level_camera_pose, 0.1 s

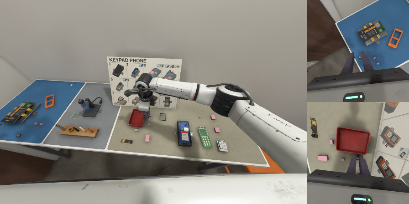R -37 543 324, 0 100 0, 15 0 99, 11. L -749 442 199, -38 91 19, 44 0 90, 29. Base. Head -2 52. Camera 560, 0 79 62, 100 0 0
R491636331500600500515500599011 L313611300462591519544500590029 B500500500 E500500

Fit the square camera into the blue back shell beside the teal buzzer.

R491635331500600500515500599009
